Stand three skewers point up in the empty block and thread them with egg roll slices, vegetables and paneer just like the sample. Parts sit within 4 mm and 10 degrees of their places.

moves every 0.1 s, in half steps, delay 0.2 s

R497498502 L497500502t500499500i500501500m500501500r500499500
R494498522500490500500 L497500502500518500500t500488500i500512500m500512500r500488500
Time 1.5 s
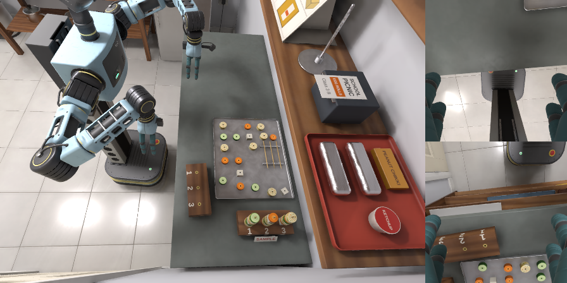C560 R458687358500600500507500600112t519434631i519566631m481566631r481434631e399654314 L494681453500600500493500400111t519566631i519434631m481434631r481566631e464639522

R489498551500476500500 L497500502500546500500
R483500580500464500500 L500498503500572500500t500489500i500511500m500511500r500489500
R480500593500458500500 L498498504500584500500t500489500i500511500m500511500r500489500
R479498598500456500500 L498498504500570500500t500489500i500511500m500511500r500489500
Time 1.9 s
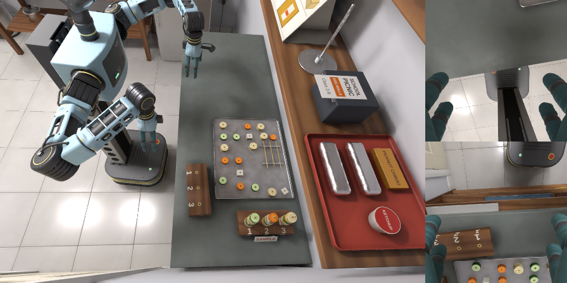C560 R457687362500600500499500600112t519434631i519566631m481566631r481434631e400652315 L494681453500600500478500402095t519555631i519444631m481444631r481556631e464639522

R478498597500454500500 Lt500489500i500511500m500511500r500489500
R481498577503462500500e541450524 Lt500489500i500511500m500511500r500489500
R486500548e522468516 Lt500489500i500511500m500511500r500489500
Lt500489500i500511500m500511500r500489500
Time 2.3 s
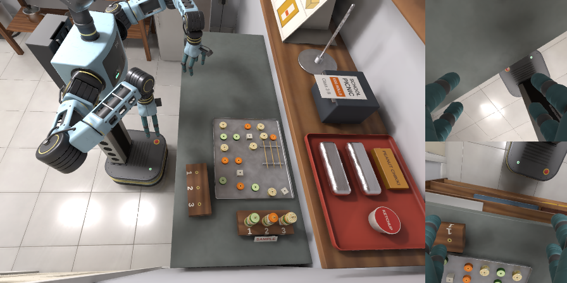C560 R454687378500600499474501597112t519434631i519566631m481566631r481434631e408643317 L494681453500600500445500416071t519543631i519455631m481455631r481545631e465641522

Lt500488500i500511500m500511500r500489500
Lt500488500i500512500m500512500r500488500
R498498501500500500500 L498500501t500494500i500512500m500512500r500488500
Lt500495499i500506499m500506499r500494499
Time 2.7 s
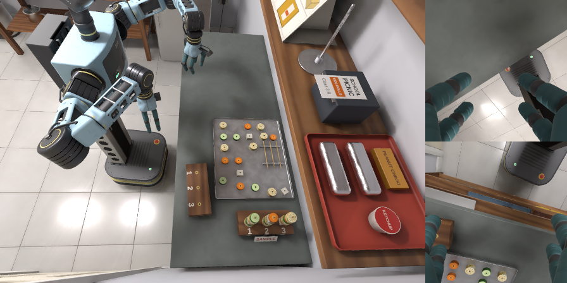C560 R453687382500600500468500595112t519434631i519566631m481566631r481434631e410639319 L494681453500600500445500417045t519529632i519468632m481468632r481532632e465641522

hold
Lt500494498i500506498m500506498r500494498
Lt500499500i500501500m500501500r500499500
R497498502 L496498501t500496499i500508498m500508498r500492498
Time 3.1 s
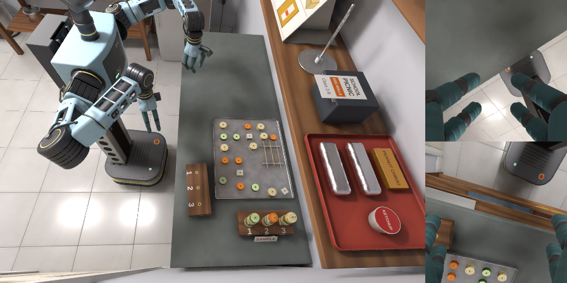C560 R453687382499600500468500595112t519434631i519566631m481566631r481434631e410639319 L494681453500600500445500417030t519522631i519476631m481476631r481524631e465641522

L495498504t500493498i500513496m500513496r500487496
L495498504t500502501i500499501m500499501r500500501
R497498502
L497498502500502500500
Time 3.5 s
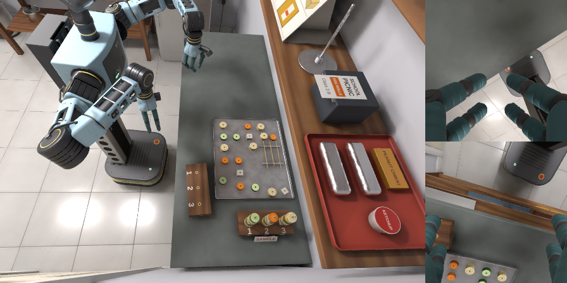C560 R453687382499600500468500595112t519434631i519566631m481566631r481434631e410639319 L494681453500600500445500417015t519516629i519485629m481485629r481515629e465641522

Lr500504501
hold
B500500499
L498500501 B502498494
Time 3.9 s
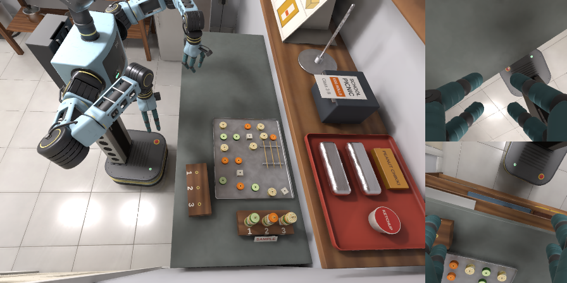C560 R453686382500600500468500595112t519434631i519566631m481566631r481434631e410639319 L493681453500600500444500417028t519522631i519478631m481478631r481521631e465641522

B505495485
B509492475
B512488464
B515485455
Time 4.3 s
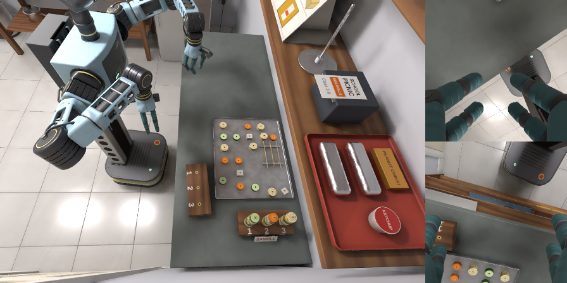C560 R452686380500600500470500596112t519434631i519566631m481566631r481434631e409639318 L495681449500600500442500419028t519522631i519478631m481478631r481522631e467641520

B517482446
B520479439
B522477432
B524475427
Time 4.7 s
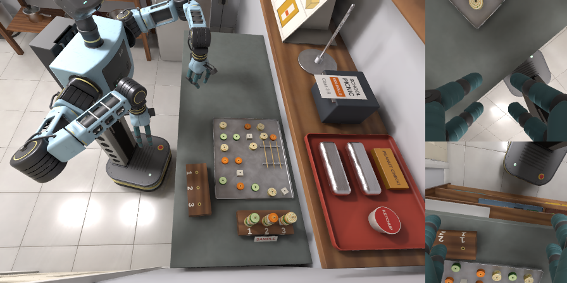C560 R449686363499600500484500599112t519434631i519566631m481566631r481434631e398639309 L501681426500600500431500428028t519522631i519478631m481478631r481522631e482641502

B524474422
B525472419
B526472417
B526472417
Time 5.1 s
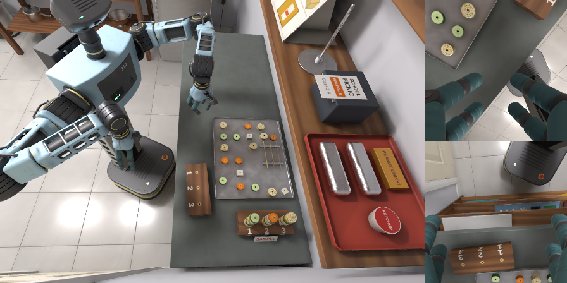C560 R438686338499600500506500600112t519434631i519566631m481566631r481434631e378639297 L503681388500600500417500444028t519522631i519478631m481478631r481522631e500641468

B526472418
B525473421
B524474424
B522476429
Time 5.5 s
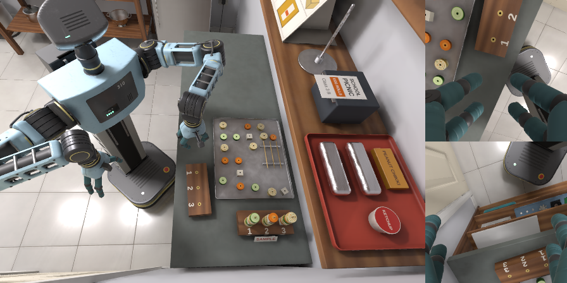C560 R421686314500600500530500595112t519434631i519566631m481566631r481434631e353639289 L496681347500600501406500466028t519522631i519478631m481478631r481522631e512641426

B521478435
B519481443
L502498506498500501500 B516484451
L502500506 B513487460
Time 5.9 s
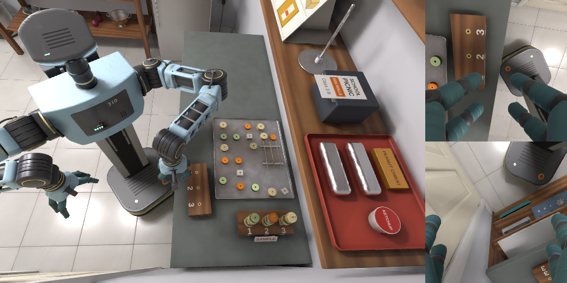C560 R402687298500600501548500588112t519434631i519566631m481566631r481434631e329639287 L482681315500600501401500486028t519522631i519478631m481478631r481522631e514641387

B510490469
B507493479
B503497490
hold
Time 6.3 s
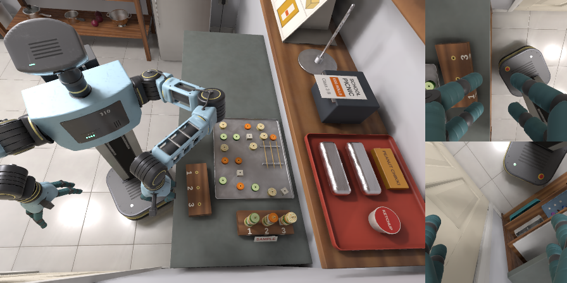C560 R391687291500600501558500582112t519434631i519566631m481566631r481434631e316639288 L472681299500600500400500497028t519522631i519478631m481478631r481522631e512641365

hold
hold
hold
hold
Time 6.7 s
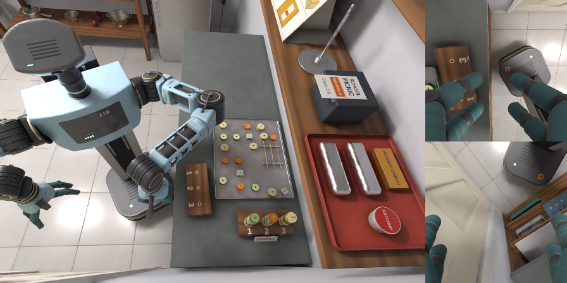C560 R390686291500600500558500581112t519434631i519566631m481566631r481434631e314639289 L471681299500600500400500498028t519522631i519478631m481478631r481522631e511641362

L528512521
L561524541
L593538563
L607544572
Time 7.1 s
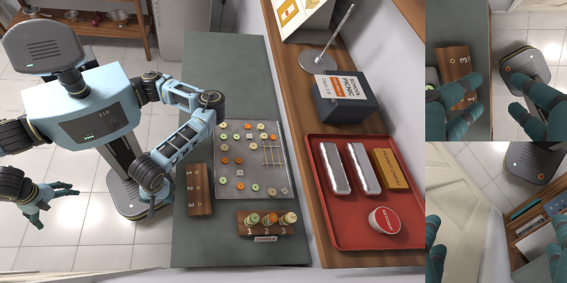C560 R389687290500600501558500581112t519434631i519566631m481566631r481434631e314639289 L473682299500600500400500498028t519522631i519478631m481478631r481522631e512641363

L612546575
L612546575
L612546575
L612548575
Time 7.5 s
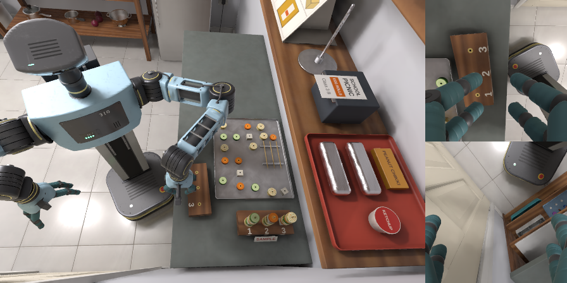C560 R390686291500600500558500581112t519434631i519566631m481566631r481434631e314639289 L491690311499600500400499498028t519522631i519478631m481478631r481522631e521647378

L612548575e513526600
L612548575e506522594
L611546574
L611546574
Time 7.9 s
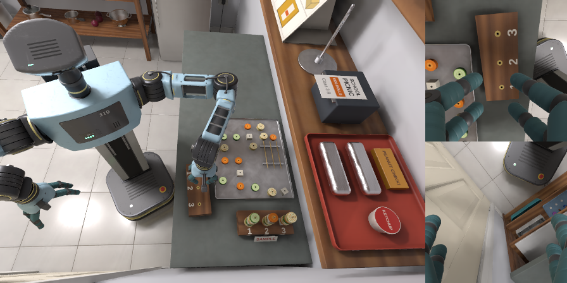C560 R390686291500600501558500581112t519434631i519566631m481566631r481434631e314639289 L512699325499600500400499498028t519522631i519478631m481478631r481522631e526654400

L611546574
L611548574
L611548574
L611546574
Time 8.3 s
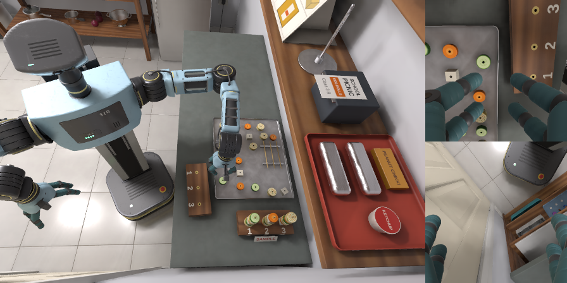C560 R390686291500600500558500581112t519434631i519566631m481566631r481434631e314639289 L529706336499600500400499498028t519522631i519478631m481478631r481522631e525657411

L613546573
L613546573
L611546574
L611546574
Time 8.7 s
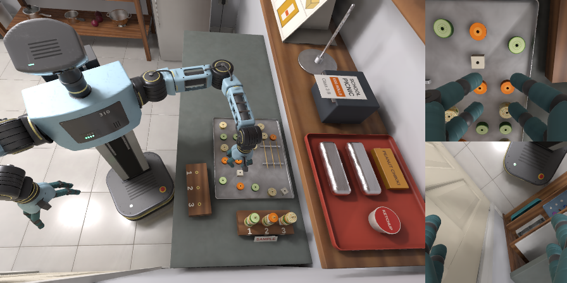C560 R390686291500600500558500581112t519434631i519566631m481566631r481434631e314639289 L548714348499600500400499498028t519522631i519478631m481478631r481522631e523660420

L611546574
L612548571
L610552570
L606556568
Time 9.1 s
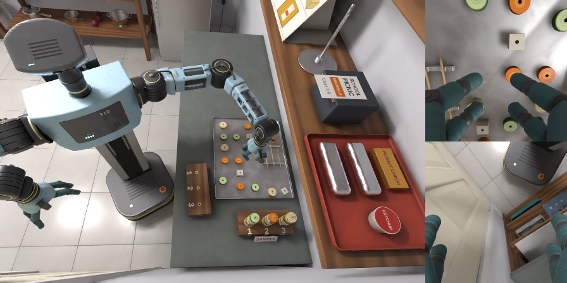C560 R390686291500600500558500581112t519434631i519566631m481566631r481434631e314639289 L570724362498600500400498498028t519522631i519478631m481478631r481522631e522662422

L594558562e513506455
L579554551e512510446
L553534533499498496500
L526516515
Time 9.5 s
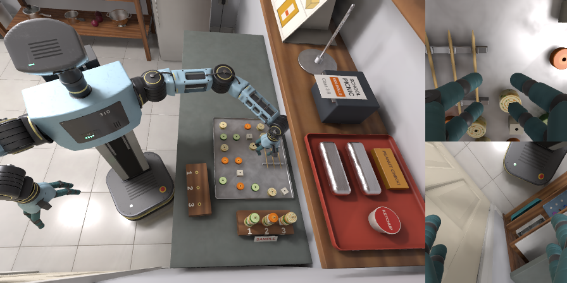C560 R390686291500600500558500581112t519434631i519566631m481566631r481434631e314639289 L585733372498600500400498498028t519522631i519478631m481478631r481522631e524663417

hold
L499498498500500497500
hold
hold
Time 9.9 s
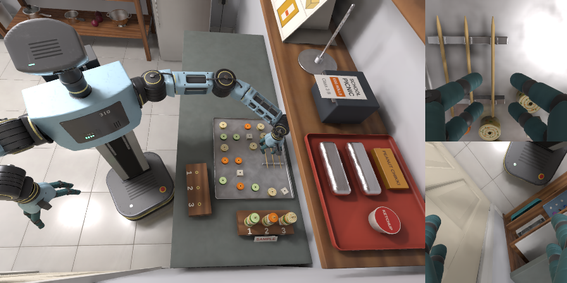C560 R390686291500600500558500581112t519434631i519566631m481566631r481434631e314639289 L590736376500600500400500497028t519522631i519478631m481478631r481522631e525664412

L499536496t500497499i500505499m500505499r500496499
L501570494t500490497i500516495m500516495r500485495
L501582494t500495499i500507498m500507498r500493498
L499564496t500489497i500517494m500517494r500483494
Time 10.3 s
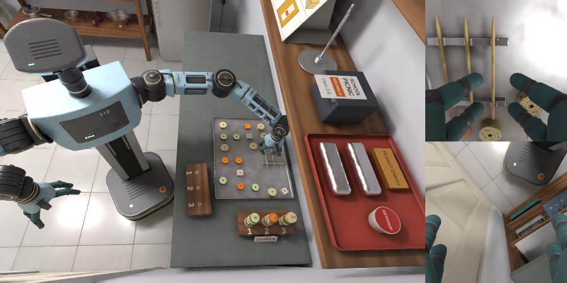C560 R390686291500600500558500581112t519434631i519566631m481566631r481434631e314639289 L590739375500600500400500497025t519521631i519480631m481480631r481520631e525664412

L499540498t500502501i500495502m500495502r500505502
L496520501t500503502
L496510501i500490504m500490504r500510504
Lt500503501
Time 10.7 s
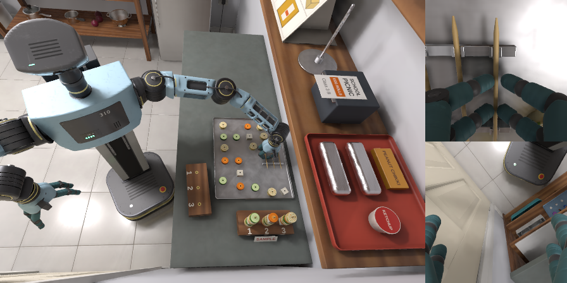C560 R390686291500600500558500581112t519434631i519566631m481566631r481434631e314639289 L591750374500600500400500497009t519514629i519489629m481489629r481511628e525669406

Li500497501m500497501r500502501
L498502501t500503501
hold
Li500497501m500497501r500502501
hold
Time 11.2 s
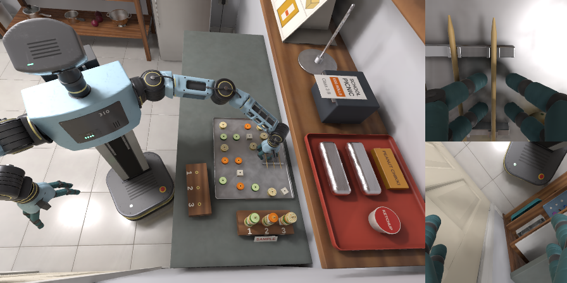C560 R390686291500600500558500581112t519434631i519566631m481566631r481434631e314639289 L590750374500600500400500497018t519517631i519483631m481483631r481517631e525670405

L500498500t500496500i500504500m500504500r500496500
L503488500t500495500i500505500m500505500r500495500
L504486502
Lt500495500i500505500m500505500r500495500
L498494501t500495500i500505500m500505500r500495500
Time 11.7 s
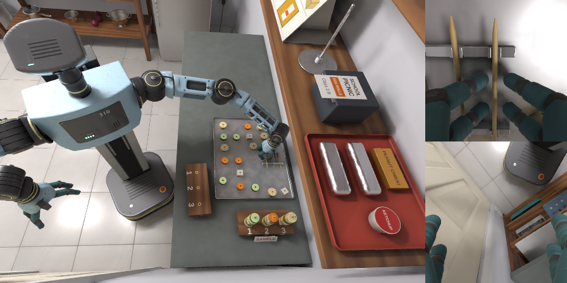C560 R390686291500600500558500581112t519434631i519566631m481566631r481434631e314639289 L591749374500600500400500497012t519514631i519485631m481486631r481514631e525670405

Lt500495500i500505500m500505500r500495500
Lt500495500i500505500m500505500r500495500
Lt500499500i500505500m500503500r500495500
L498494501t500497498i500504498m500504498r500496498
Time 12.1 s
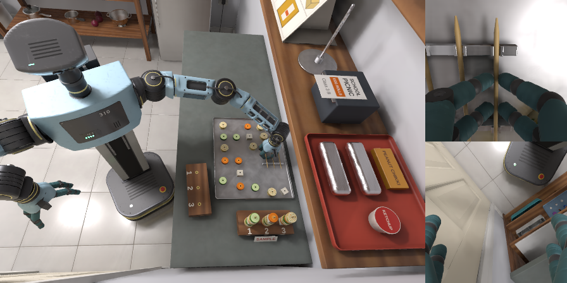C560 R390686291500600500558500581112t519434631i519566631m481566631r481434631e314639289 L591749374500600500400500497003t519509631i519490631m481490631r481509631e525669405

L498490501t500495497i500508496m500508496r500493496
L498480501
L497470500
L496468501i500507497
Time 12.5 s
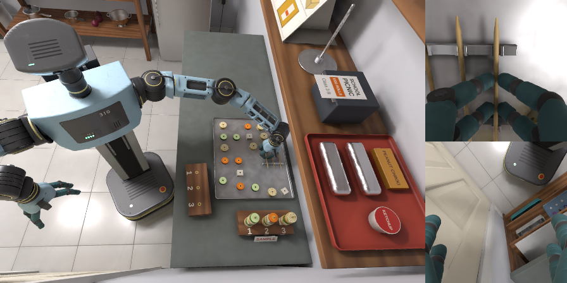C560 R390686291500600500558500581112t519434631i519566631m481566631r481434631e314639289 L591748374500600500400500497001t519508631i519491631m481491631r481509631e525669405

L497478502
Lm500506497
hold
L497498500
